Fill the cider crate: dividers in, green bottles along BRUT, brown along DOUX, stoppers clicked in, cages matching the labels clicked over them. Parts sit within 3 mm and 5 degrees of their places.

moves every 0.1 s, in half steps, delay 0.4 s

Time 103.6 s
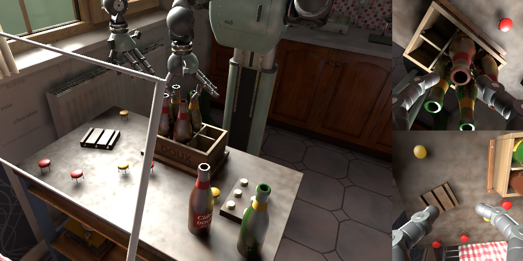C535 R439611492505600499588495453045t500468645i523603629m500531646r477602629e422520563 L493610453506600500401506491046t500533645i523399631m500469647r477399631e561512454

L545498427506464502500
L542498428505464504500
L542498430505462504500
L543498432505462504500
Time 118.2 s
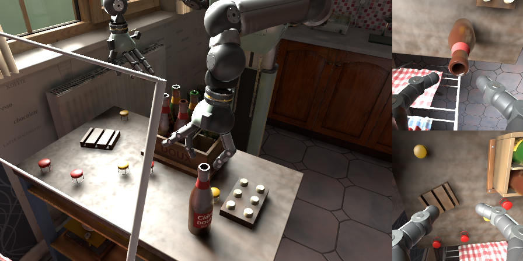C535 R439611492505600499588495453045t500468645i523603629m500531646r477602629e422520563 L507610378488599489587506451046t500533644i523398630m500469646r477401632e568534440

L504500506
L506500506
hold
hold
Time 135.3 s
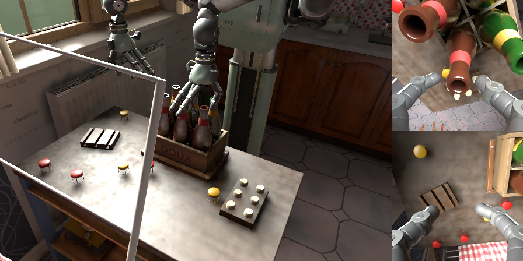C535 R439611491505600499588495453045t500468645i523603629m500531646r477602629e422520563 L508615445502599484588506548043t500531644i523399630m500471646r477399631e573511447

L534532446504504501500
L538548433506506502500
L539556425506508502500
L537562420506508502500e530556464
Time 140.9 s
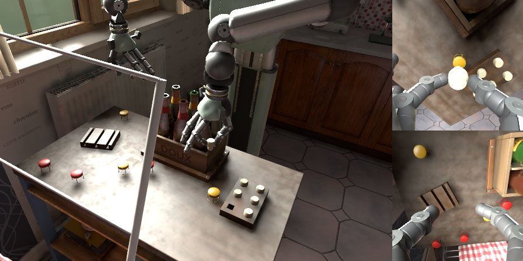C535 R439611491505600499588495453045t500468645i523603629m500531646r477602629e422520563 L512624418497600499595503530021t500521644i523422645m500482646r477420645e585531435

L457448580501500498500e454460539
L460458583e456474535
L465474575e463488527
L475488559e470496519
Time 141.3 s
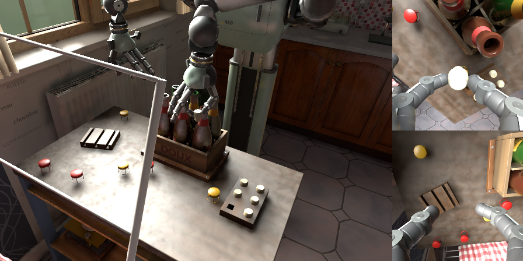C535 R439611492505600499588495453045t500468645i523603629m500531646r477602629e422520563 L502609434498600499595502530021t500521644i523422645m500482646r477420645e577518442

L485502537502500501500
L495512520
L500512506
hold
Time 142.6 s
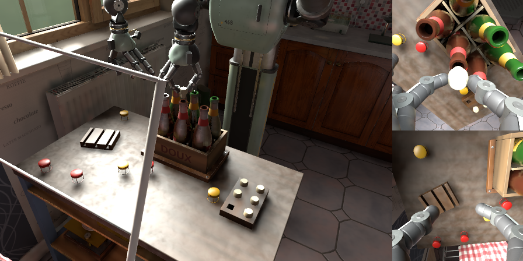C535 R439611492505600499588495453045t500468645i523603629m500531646r477602629e422520563 L492604454499600500595501530021t500521644i523422645m500482646r477420645e566512450

L504524501497502501500
L504526501
L504522501
L504512501499500502500
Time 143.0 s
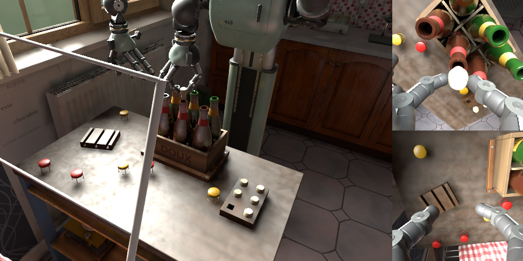C535 R439611492505600499588495453045t500468645i523603629m500531646r477602629e422520563 L492604454498600500595502530021t500521644i523422645m500482646r477420645e566512450

hold
hold
hold
hold
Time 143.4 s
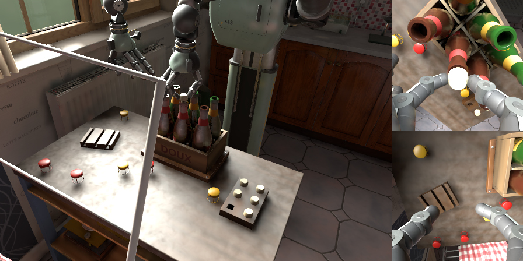C535 R439611492505600499588495453045t500468645i523603629m500531646r477602629e422520563 L492610454498600499596502529021t500521644i523422645m500482646r477420645e565515449

L502500501t500496499m500506498
L504502501t500499500m500501500
L504502501t500501500m500499500
hold
L504500501t500501500m500499500
L503502503t500502500
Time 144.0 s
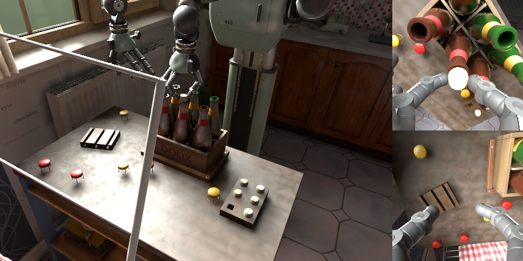C535 R439611492505600499588495453045t500468645i523603629m500531646r477602629e422520563 L492610454498600498596503529021t500521644i523422645m500482646r477420645e566516448

L502498501t500505500i500498499m500495500r500499499
L502492501t500508500i500488494m500492500r500488493
L502478501t500506500i500483491r500484490
L500468500499500502500i500486492r500483489
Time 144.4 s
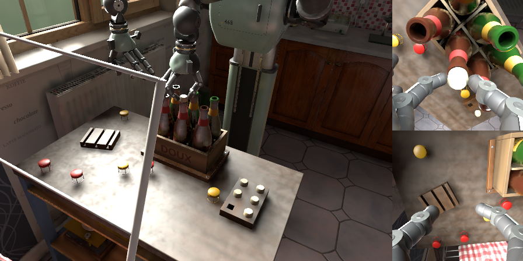C535 R439611492505600499588495453045t500468645i523603629m500531646r477602629e422520563 L492610454498600498596503529025t500522645i523422645m500480646r477420645e565516448

L490472499497500508500i500488491r500488491
L479486495495500513500t500501500i500495496r500492494
L474496491497500514500i500495496
L475502491497500514500r500497498
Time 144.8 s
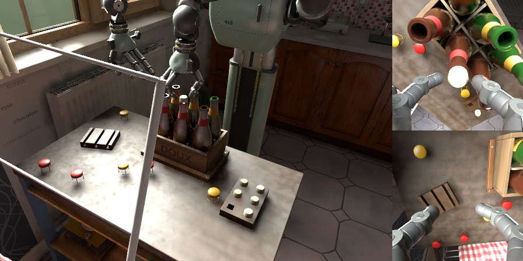C535 R439611492505600499588495453045t500468645i523603629m500531646r477602629e422520563 L492610454498600498596503529035t500527645i523415642m500475646r477414641e566515449

L487506495i500496496
L500506500i500496496
L504506501r500499499e497500501
L504510501
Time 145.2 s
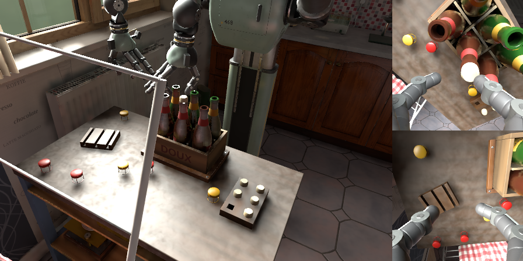C535 R439611492505600499588495453045t500468645i523603629m500531646r477602629e422520563 L487605453490599496595510529040t500530645i523403634m500472647r477399630e567514448

L502514501
L502518501t500502501
L502520501
L502522501499500502500
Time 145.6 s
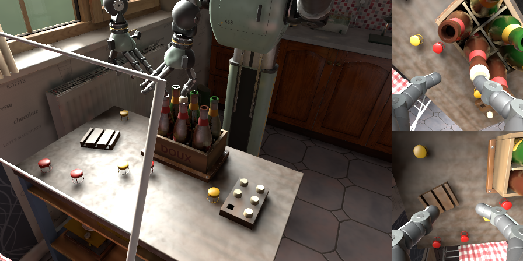C535 R439611492505600499588495453045t500468645i523603629m500531646r477602629e422520563 L485606452487599496595514529040t500529644i523402633m500472647r477399631e567515448

L502522501t500504502
Lt500505503
hold
Lt500506503
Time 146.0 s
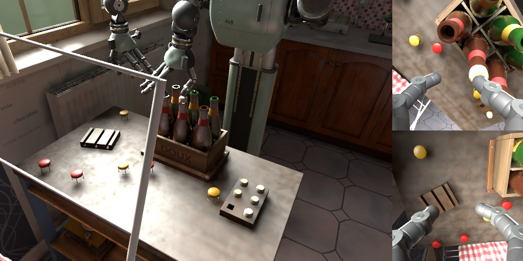C535 R440610492505600499588495453045t500468645i523603629m500531646r477602629e422520563 L485606452487599496595513529039t500528644i523401633m500472647r477399631e566515448

Lt500506503
L502514501
L503500499t500507503
L509492493499498502500
L520486479499496502500
L535490461500496500500
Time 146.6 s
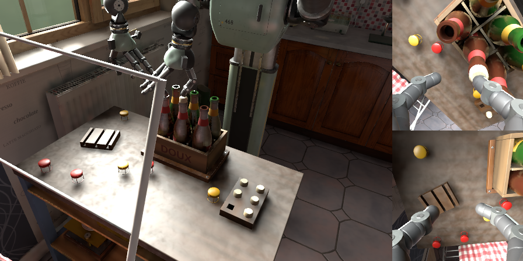C535 R440611492505600499588495453045t500468645i523603629m500531646r477602629e422520563 L485606452488599496595513529039t500528644i523401633m500472647r477399631e566515448

L548500443501496498500t500498499
L556516431501494498500t500496498e540508478
L559530428501494498500e542514477
L563540431501494498500e541522474
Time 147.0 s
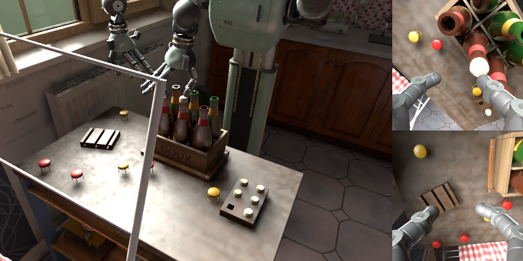C535 R439611492505600499588495453045t500468645i523603629m500531646r477602629e422520563 L487605449488599495594513531045t500534647i523401633m500472647r477399631e568514448

L563548435501494498500e539528473
L564552438501494496500e536530477
L564554440501494496500e531532479
L561556441501494498500e528534480
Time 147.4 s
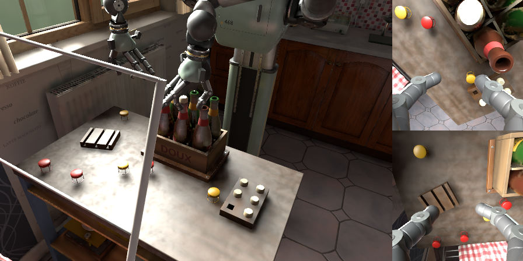C535 R439611491505600499588495453045t500468645i523603629m500531646r477602629e422520563 L499609433490599496593511535042t500531645i523401633m500472647r477399631e577516443

L562556439501494498500e528532482
L562556439501494498500
L561556437501494498500
L561558437501496498500
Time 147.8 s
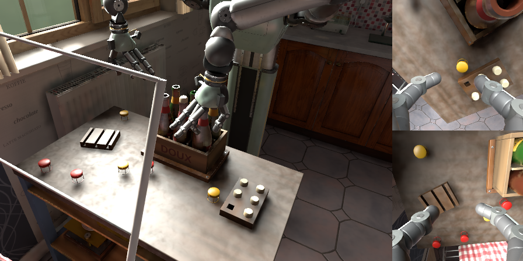C535 R439610492505600499588495453045t500468645i523603629m500531646r477602629e422520563 L512621419492600496592509539041t500530645i523401633m500472647r477399631e586522437

L561556437501496498500e521556484
L560556438501494498500
L560558438e515560488
L554558443498496499500e507554492
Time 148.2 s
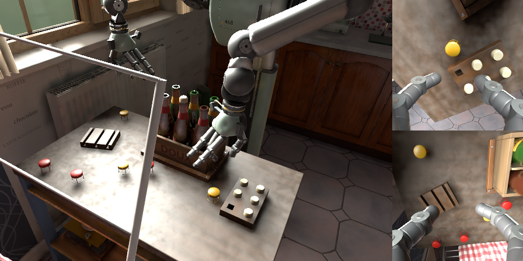C535 R439611492505600499588495453045t500468645i523603629m500531646r477602629e422520563 L525634405494600497590507543041t500530645i523401633m500472647r477399631e592529434

L546562453499496497500e496554494
L533556467499496497500e491554495
L519546483e491546497
L509532493500498500500
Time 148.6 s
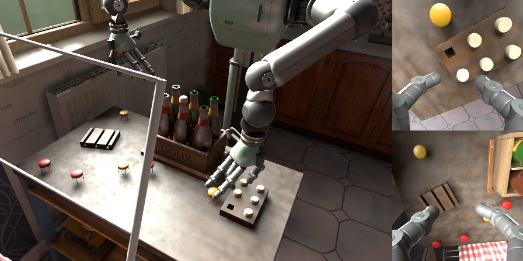C535 R439611491505600499588495453045t500468645i523603629m500531646r477602629e422520563 L537647391496600498589505546041t500530645i523401633m500472647r477399631e597541431

hold
L501500503
hold
hold
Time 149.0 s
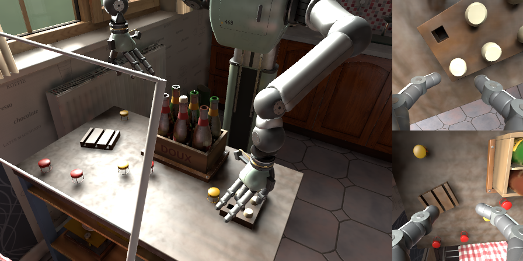C535 R439611491505600499588495453045t500468645i523603629m500531646r477602629e422520563 L543658384497600498588503548041t500530645i523401633m500472647r477399631e597551430

hold
L501498503
hold
L499498504
hold
L501498503
hold
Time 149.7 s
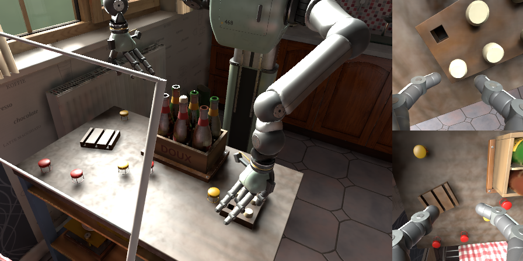C535 R439611491505600499588495453045t500468645i523603629m500531646r477602629e422520563 L543659384497600498587504548041t500530645i523401633m500472647r477399631e596553430

L504500501t500498500m500502500
L504512501t500495500m500505500
L504524501t500491500m500508500
L502528501498500499500t500495500m500505500
L501526503t500495500m500505500
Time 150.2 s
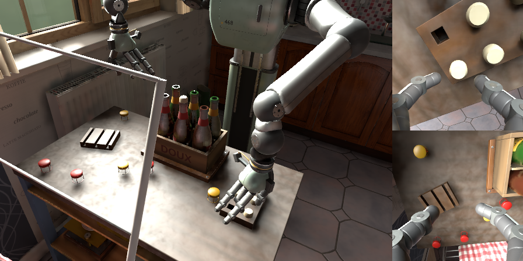C535 R439611491505600499588495453045t500468645i523603629m500531646r477602629e422520563 L543659385497600498587504548041t500530645i523401633m500472647r477399631e596553430

L501516503t500499500m500501500
Lt500496499i500497497m500506498r500500499
Lt500492498i500501500m500511497r500503502
Lt500490497i500504503m500514495r500506505
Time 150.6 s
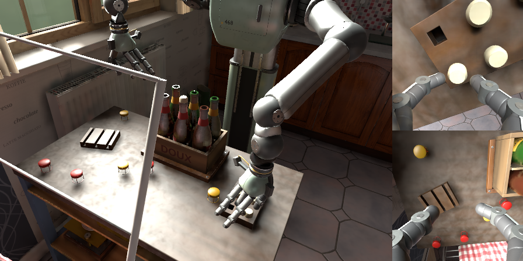C535 R439611491505600499588495453045t500468645i523603629m500531646r477602629e422520563 L543664384497600498587503548029t500524645i523401633m500478647r477399631e595555430

Li500505504m500512496r500506505
Li500504503m500512496r500504503
Lr500504502
Li500502501r500503502
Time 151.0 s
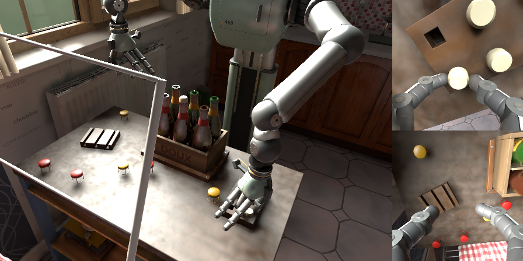C535 R440610492505600499588495453045t500468645i523603629m500531646r477602629e422520563 L543666385497600497587504548023t500522645i523403634m500481646r477402633e595557430

L502496501r500503502
L502482501i500502501r500506503
L501462503i500504502r500504502
L497444509i500505503r500503502
L491434518500502500500i500505503r500505502
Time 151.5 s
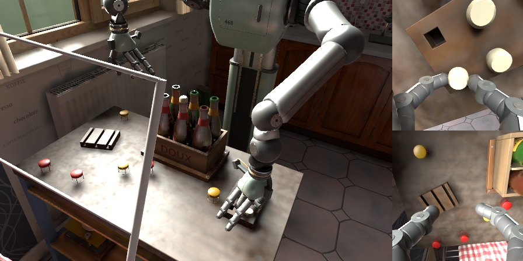C535 R439611492505600499588495453045t500468645i523603629m500531646r477602629e422520563 L543666385497600497587503548022t500521644i523411640m500482646r477410639e595557430

L483428536500504500500
L471424553503506499500i500503501r500502501e503448503
L465424564501506498500r500504501
L461424569501506498500
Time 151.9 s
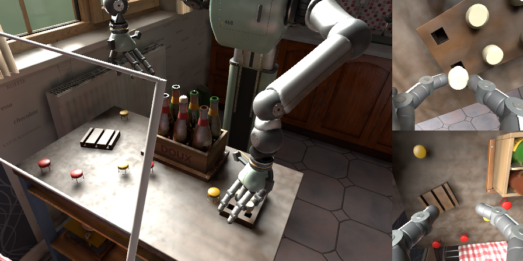C535 R439611491505600499588495453045t500468645i523603629m500531646r477602629e422520563 L542657386497600497588504548022t500521644i523415642m500482646r477415642e597553430

L463428570503506499500i500503501
L461426569502506501500
L463426570500506500500e481456510
L463424568501506498500e472438518
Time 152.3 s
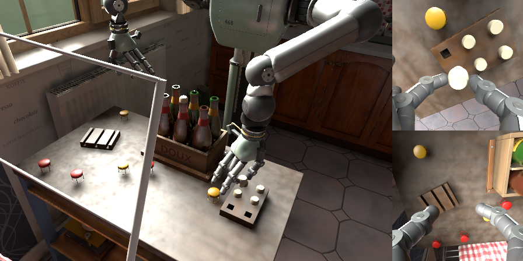C535 R439611492505600499588495453045t500468645i523603629m500531646r477602629e422520563 L536641397498600497590503544022t500521644i523419644m500482646r477421644e600542430

L464424566503506499500e469436521
L462426567503508499500e467434527
L461428569500508500500e465442528
L462432571500506500500e466444530
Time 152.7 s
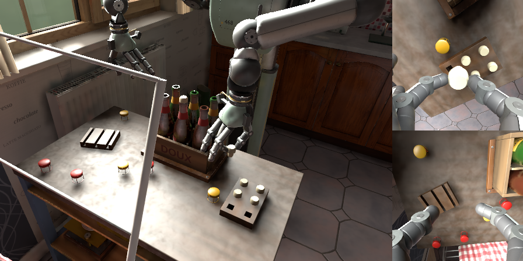C535 R440610491505600499588495453045t500468645i523603629m500531646r477602629e422520563 L527625412498600497591503540022t500521644i523421644m500482646r477423645e599533432

L461442575502506501500e461448533
L458456576503506499500e458462530
L463474568503506499500
L471488551
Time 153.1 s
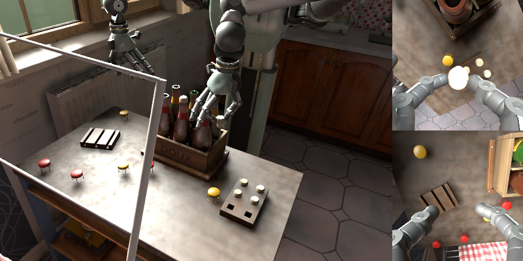C535 R439611492505600499588495453045t500468645i523603629m500531646r477602629e422520563 L520611425498600498593503536022t500521644i523421644m500482646r477423645e593518438

L485504531500502500500
L495514513500502500500
L500510506
L503502503
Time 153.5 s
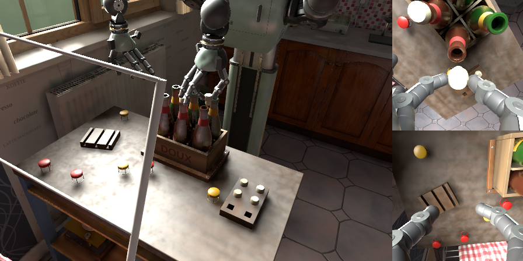C535 R439611492505600499588495453045t500468645i523603629m500531646r477602629e422520563 L510601442499600499595502531022t500521644i523421644m500482646r477423645e585510444

hold
hold
hold
hold
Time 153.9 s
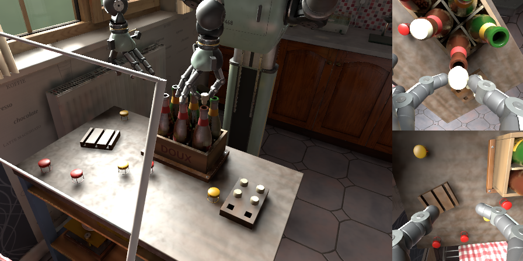C535 R439611491505600499588495453045t500468645i523603629m500531646r477602629e422520563 L508603445499600499595502530022t500521644i523421644m500482646r477423645e582511444

L504500499
hold
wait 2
L504512499499502502500
L504524499501502504500
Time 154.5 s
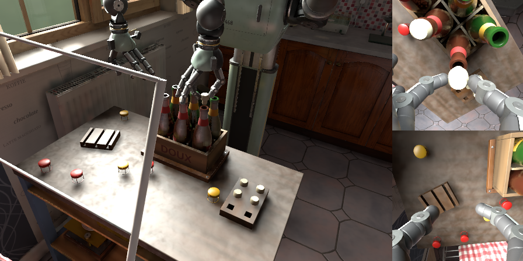C535 R439611492505600499588495453045t500468645i523603629m500531646r477602629e422520563 L508603445499600499595502530022t500521644i523421644m500482646r477423645e582511444

L504526499
L504522499
L502512501
hold
hold
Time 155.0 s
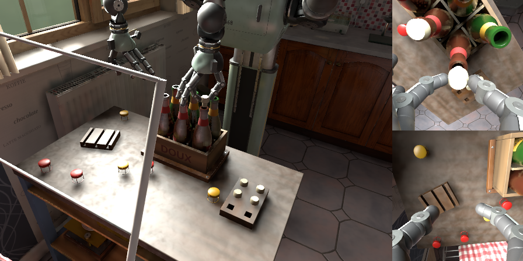C535 R439611492505600499588495453045t500468645i523603629m500531646r477602629e422520563 L509605445498600499596502530022t500521644i523421644m500482646r477423645e583513443

L504498501
Lt500493498i500501501m500509497
L504500501t500498499i500501500m500503499
Lt500501500i500500499m500499500
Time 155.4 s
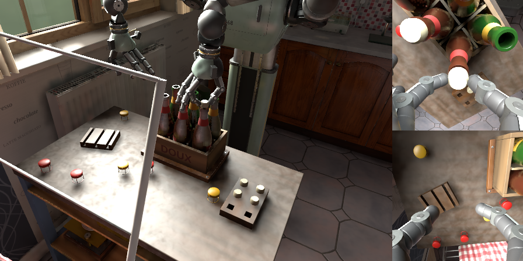C535 R439611492505600499588495453045t500468645i523603629m500531646r477602629e422520563 L509609445497600499595503530022t500521644i523421644m500482646r477423645e582514442

L502502501i500499500
L502502501t500501500i500499500
Lt500501500m500499500
L504500501t500504500i500498499m500497500r500497499
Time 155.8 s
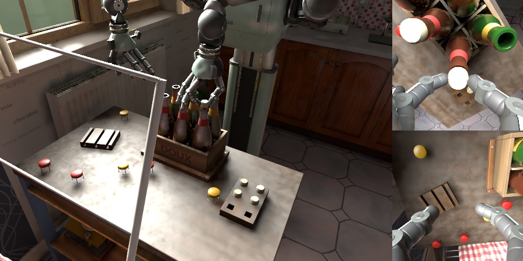C535 R439611492505600499588495453045t500468645i523603629m500531646r477602629e422520563 L509610445497600499595503530022t500521644i523422645m500481646r477423645e583515442

L504498501t500508500i500490495m500492500r500490495
L502494501t500507500i500486492r500486493
L502480501t500504500i500486492r500483490
L500468500499500502500i500488491e501480509
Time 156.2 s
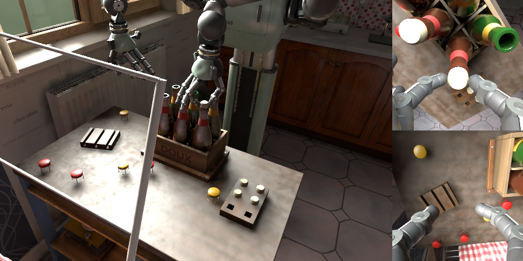C535 R439611492505600499588495453045t500468645i523603629m500531646r477602629e422520563 L509610445497600499595503530025t500523645i523421644m500480646r477423645e582515442

L490472499497500508500i500490492r500490492
L479486495496500511500i500493494r500493494
L475496491497500514500r500494495
L477502492497500514500
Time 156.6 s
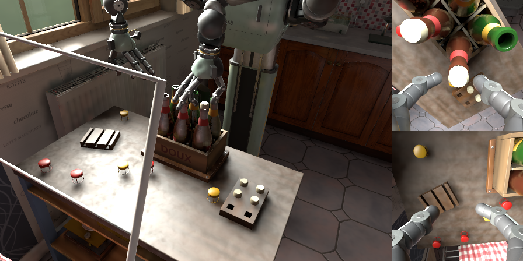C535 R439611492505600499588495453045t500468645i523603629m500531646r477602629e422520563 L509609445497600499595503530038t500529645i523411639m500473646r477412640e583514442

L487506495497500509500i500499499
L498508499i500499499
L504508501
L504510501m500500501
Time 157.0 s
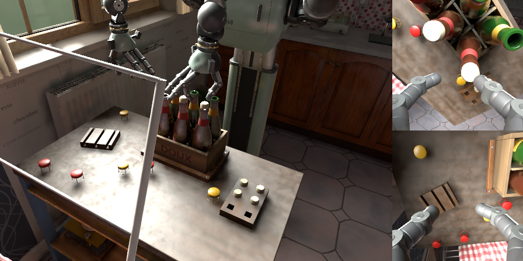C535 R439611492505600499588495453045t500468645i523603629m500531646r477602629e422520563 L504605444490599497595511529040t500530645i523399630m500472646r477399630e584513442

L502512501t500502501
L502516501
L502520501
L504522501t500504502
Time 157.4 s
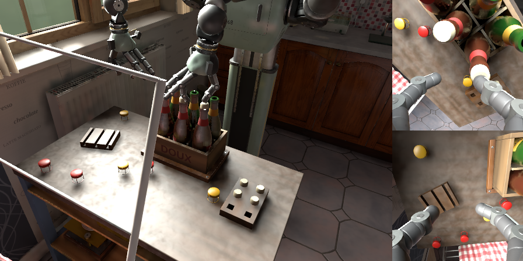C535 R439610492505600499588495453045t500468645i523603629m500531646r477602629e422520563 L502606443486599496594515529039t500529644i523398629m500472646r477397629e584514441

L504522501
Lt500505503
L502520501t500506503
Lt500507503
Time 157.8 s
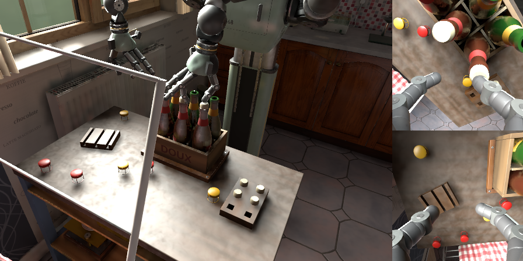C535 R440610492505600499588495453045t500468645i523603629m500531646r477602629e422520563 L502606443486599496595514529038t500528644i523398629m500472647r477397629e584514441

L502518501
L504506499499502502500t500508503
L507494498499504502500
L520490492499508502500
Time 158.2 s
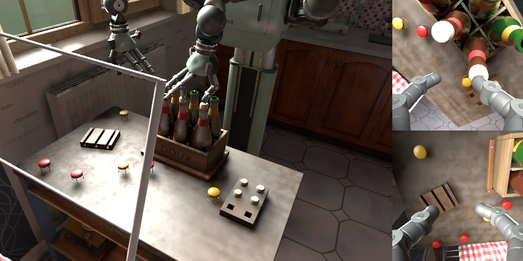C535 R440611492505600499588495453045t500468645i523603629m500531646r477602629e422520563 L502606443487599496595514529038t500527644i523398629m500472647r477397629e583514441

L538494484500512500500t500505501
L556512473501516498500t500498499e542502489
L566534464501520498500t500496499e545512486
L568556458501522496500e543524481
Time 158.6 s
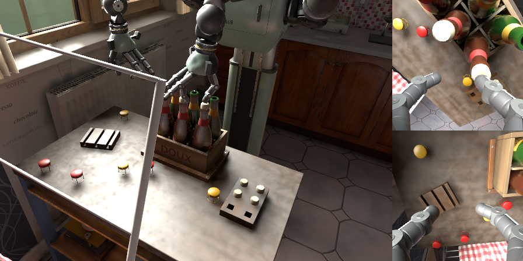C535 R439611491505600499588495453045t500468645i523603629m500531646r477602629e422520563 L502606442487599496595513527043t500533646i523398629m500472647r477397629e584514442

L567570456501524496500t500497499e534534480
L563578459499524496500e530536481
L565578461499524496500e528538482
L566576464499524496500
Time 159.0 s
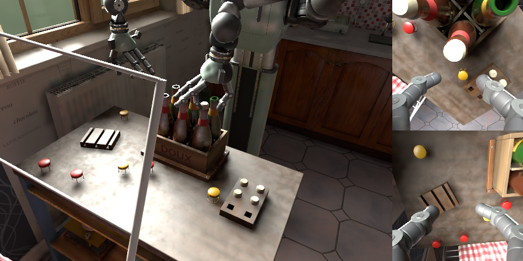C535 R440610492505600499588495453045t500468645i523603629m500531646r477602629e422520563 L512609437488599498598512517044t500533646i523398629m500472647r477397629e593514439

L566576462499524496500e530556481
L566580464499524497500
L561584464499522497500e529560485
L549586470497520497500e514568486
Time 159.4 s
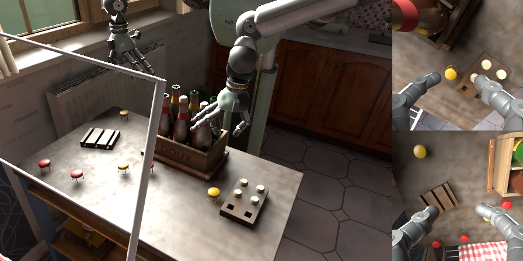C535 R439611491505600499588495453045t500468645i523603629m500531646r477602629e422520563 L528627426492600500600508496041t500530645i523398629m500472647r477397629e600522435

L534584480497518497500e502570488
L518566491499512497500e501556492
L508546496498506499500e493542495
L504524499498504499500
